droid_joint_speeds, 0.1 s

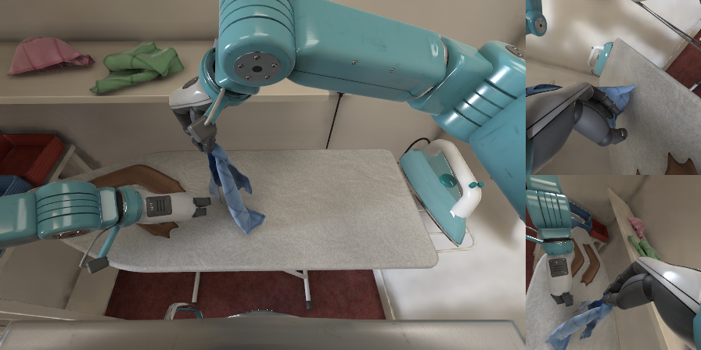R joints 88 10 -75 109 64 -78 44, 383 98 1166, 0 0 -100, 60 80 0, 0, tips 15 40 125, 21 49 125, 5 49 127. L joints 52 70 -82 137 38 -35 -9, 347 163 988, 44 -1 -90, -15 99 -8, 31, tips 15 -24 124, 21 -70 126, 4 -70 125. Torso joints 410. Base. Head 0 54. Camera 110 0 1456, 58 0 -81, 0 -100 0

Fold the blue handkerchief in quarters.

[0.00, 0.00, 0.00, 0.00, 0.00, 0.00, 0.00, 1.00, 0.000, 0.000, 0.000, 0.000, 0.000, 0.000, 0.000, 0.000, 0.000, 0.00, 0.00, 0.00, 0.00, 0.00, 0.00, 0.00, 0.67, 0.000, 0.000, 0.000, 0.000, 0.000, 0.000, 0.000, 0.000, 0.000, 0.000, 0.000, 0.000, 0.00, 0.00, 0.00]
